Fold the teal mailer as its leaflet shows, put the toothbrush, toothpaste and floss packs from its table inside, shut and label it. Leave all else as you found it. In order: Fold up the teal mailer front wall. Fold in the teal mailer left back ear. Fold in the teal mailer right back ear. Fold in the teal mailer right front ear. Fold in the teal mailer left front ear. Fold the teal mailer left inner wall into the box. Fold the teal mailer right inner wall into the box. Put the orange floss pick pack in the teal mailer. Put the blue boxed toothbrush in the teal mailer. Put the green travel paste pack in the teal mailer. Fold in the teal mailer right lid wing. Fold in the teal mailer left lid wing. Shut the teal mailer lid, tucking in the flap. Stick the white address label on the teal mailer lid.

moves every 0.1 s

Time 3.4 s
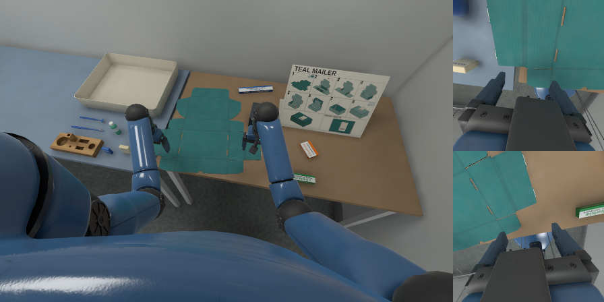C561 R528686354500600500597500477094e542643277 L418700366500600500597500477094e438649289

L500500500500500500460
L512501497499508500460
L531503492499521499460
L544505487498530498500
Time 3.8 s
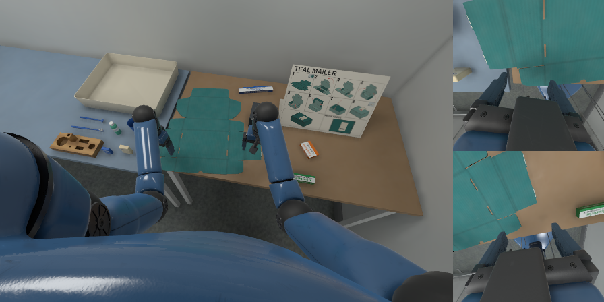C561 R528686354500600500597500477094e542643277 L427701363501600498590499457079e440650287

L548505485498533498460
L549505486499533499460
L549506486500533499460
L548506486500533499460
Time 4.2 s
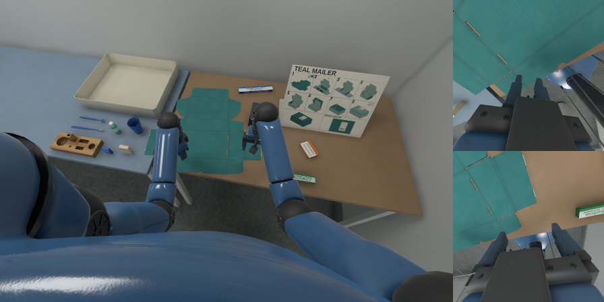C561 R528686354500600500597500477094e542643277 L449704357500600497557497418021e445652280

L548505486500533499472
L548505485501533499500
L548505485502533499500
L547505486503532499500
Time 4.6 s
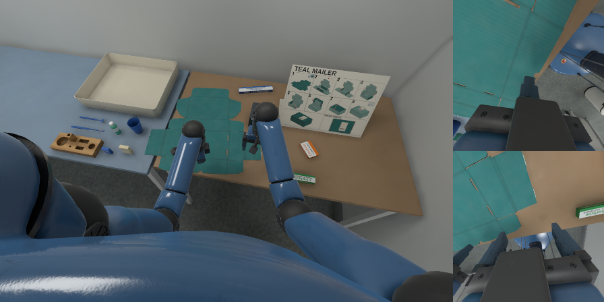C561 R528686354500600500597500477094e542643277 L467706351499600498515498401000e449653275

L544505487503530499500
L531504490502521499500
L513501496501509499500
hold
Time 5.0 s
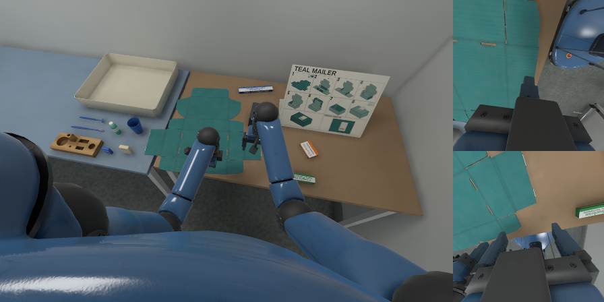C561 R527686354500600500597500477094e542643277 L481707347500600502484502401000e450654272

hold
L499500500
hold
B500501501
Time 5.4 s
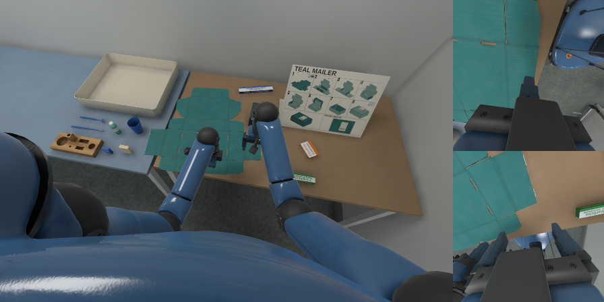C561 R528686354500600500597500477094e542643277 L481707347500600501484502401000e450654272

B503510504
B508524510
B513539517
B515547521
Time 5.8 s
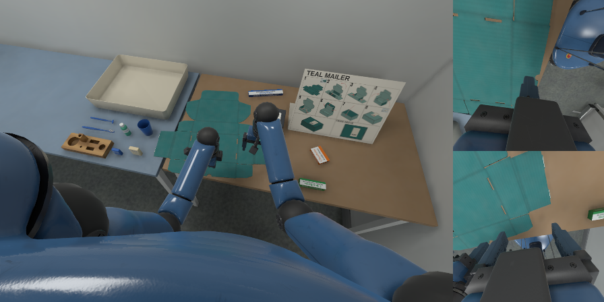C560 R526686355499600500597501477094e542644276 L479707348500600502484502401000e450654272

B516549522
B514545519
B510533514
L505497496501500501500 B505517508
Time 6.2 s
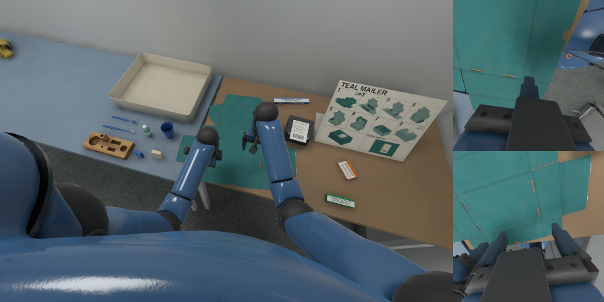C561 R529687353501600499597499477094e546643274 L482708346501600501484501401000e454653270

hold
hold
hold
hold
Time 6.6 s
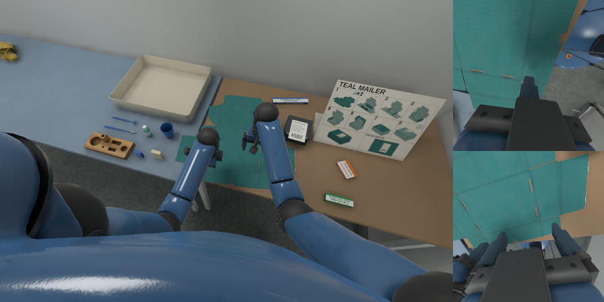C560 R527686354500600500597500477094e540643278 L480707347500600502484502401000e448654273

R496500502
hold
hold
hold
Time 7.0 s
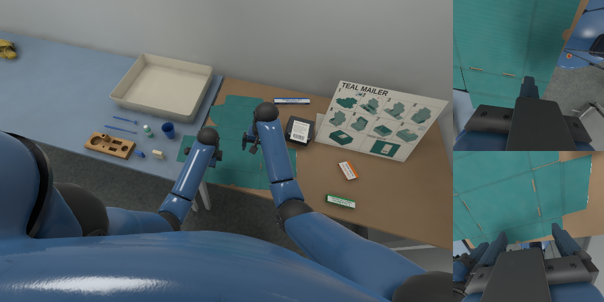C561 R528686354500600500597500477094e543643277 L481707346500600502484502401000e451654271

hold
hold
R496506505501490501460 L501510500
R491513510502479501460 L501521500
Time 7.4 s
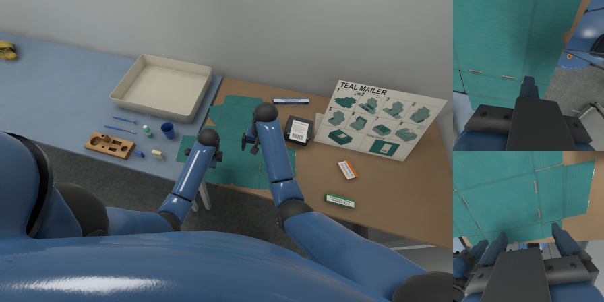C561 R526688356499600501599501487094e541643278 L481710347500600502484502401000e450654272

R487518513503471501460 L502522499
R486521515505466502500 L502519499
R486522516506463502460 L502517499
R486523516507462502460 L501514500
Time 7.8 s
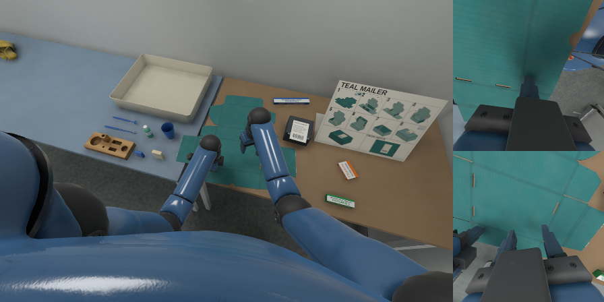C561 R521698362495600506592502539054e540642280 L482719346500600502484502401000e450654272

R485523516508462502460 L500510500
R484523516508463502460 L500507500
R484523516509464501466
R486523516510465501500
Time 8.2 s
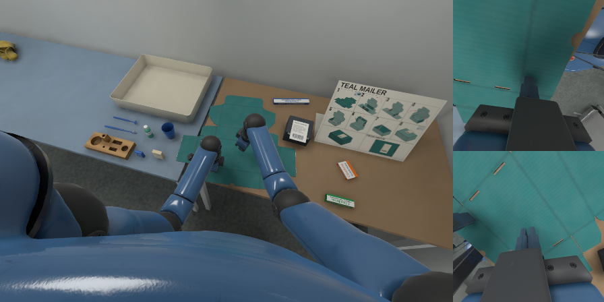C560 R515707369488598513562497578006e539639284 L482720347500600502484502401000e451654273

R488519514509470501500
R490516511508475501500
R492512508507480501500
R494510507506485500500
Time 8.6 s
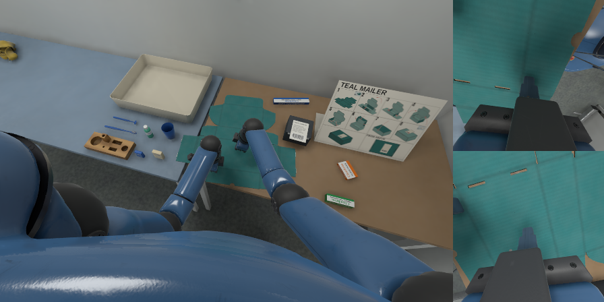C561 R510714374480596519524486596000e538637287 L482720347500600502484502401000e451654273

R497512504504492500500
R499514502
R500512501
R500507501 L499507499
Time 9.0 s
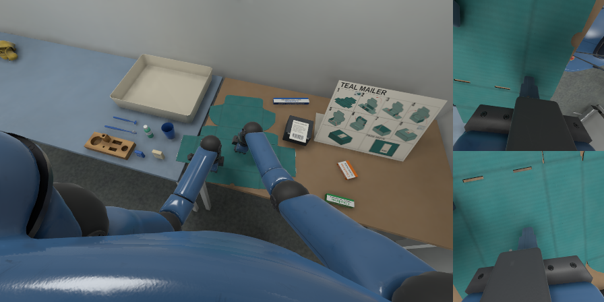C561 R509719374479596521520483597000e538636289 L482720347500600502484502401000e451654273

R499506497 L498507496
R498506492 L497507491499501500500
R497506485499501500500 L495507484
R496506479 L494507479
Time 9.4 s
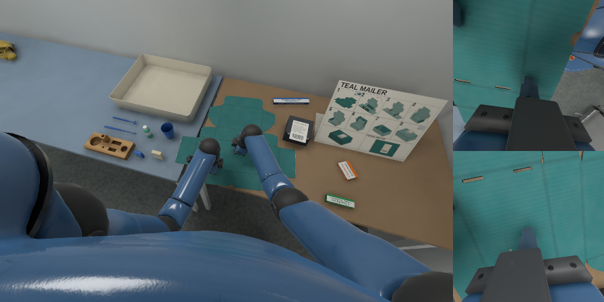C561 R508718371480595522520482596000e538639284 L481719343501600503483503401000e449654269

R496507479498501500500 L493507479498501500500
R496507483 L494507483
R498507489498501501500 L496507489498501501500
L498506494
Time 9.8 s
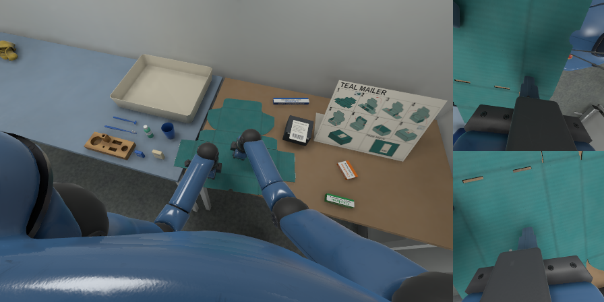C561 R507718367479595523521482596000e538642280 L480720340500600503482503402000e447654266

R500509496 L502500494
R500510496 L506494488
L512492476
L517496463
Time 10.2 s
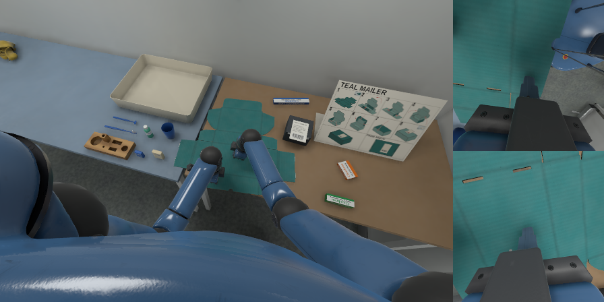C561 R507719367479595522521482596000e538642279 L483717332500600502482502402000e446655262

L519499456
L518499459
L511499475
L503500493
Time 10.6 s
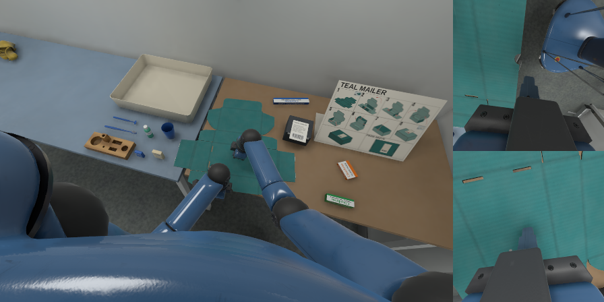C561 R507719367479595523521482596000e538642280 L489717317500600502482502402000e440654254

hold
R500510496
hold
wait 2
L500501502
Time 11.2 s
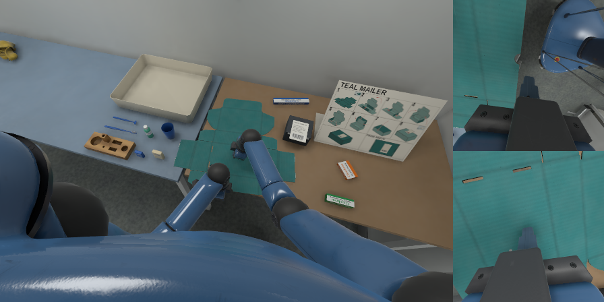C561 R507719367479595522521482596000e538642279 L489717317500600502482502402000e440654254

hold
hold
hold
L501505505500499500500
L502509508500498500500
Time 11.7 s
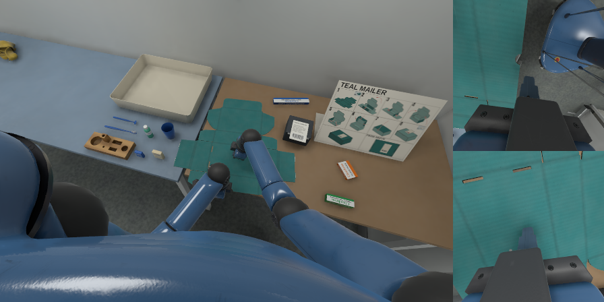C561 R507719367479595522521482596000e538642279 L489717318500600502482502402000e441654254

L502509506
L501506504
L501503506
L501501510
